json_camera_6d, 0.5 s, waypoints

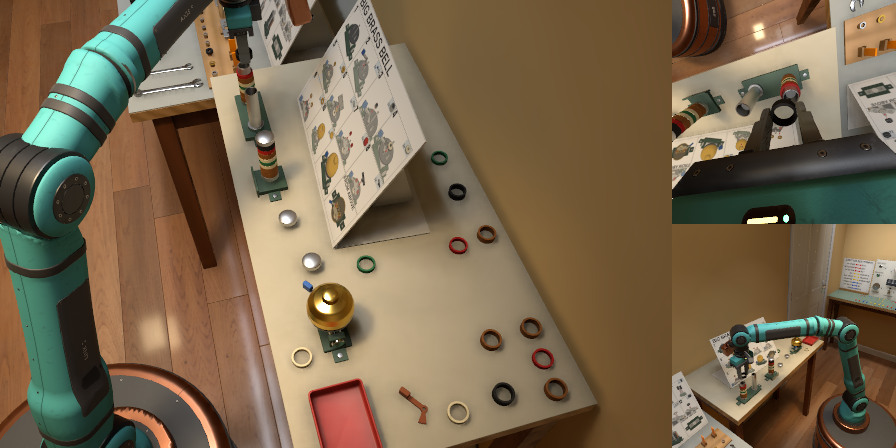R -190 -356 1240, 1 59 81, -21 -79 58, 33. Camera 959, 0 -58 -81
{"arm": {"position": [-0.190, -0.356, 1.240], "rotation": [-0.978, 0.171, -0.117, -0.207, -0.791, 0.576], "gripper": 0.033}}

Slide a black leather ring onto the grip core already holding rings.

{"arm": {"position": [-0.198, -0.355, 1.262], "rotation": [-0.983, 0.151, -0.102, -0.182, -0.800, 0.572], "gripper": 0.023}}
